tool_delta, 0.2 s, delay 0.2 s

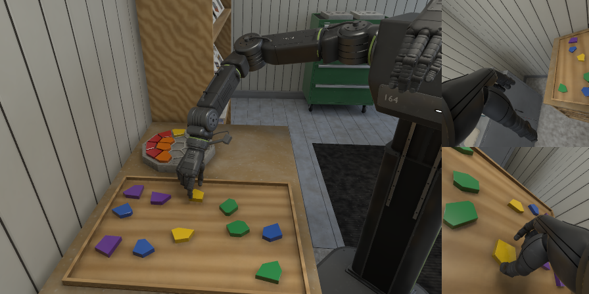R -80 547 691, 0 100 0, -38 0 -92, 31, tips 13 10 104, 12 69 105, 5 36 62, -8 34 55, -18 32 50. L 289 147 456, 0 100 0, 76 0 65, 81, tips 13 10 103, 18 -89 104, 3 -90 105, -11 -90 102, -24 -88 86. Base. Camera 586, -1 51 86, 100 1 0

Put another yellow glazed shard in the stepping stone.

R500500516500500501491t500506500i500492500m500500500r500500500l500500500 L500500500 B500500500
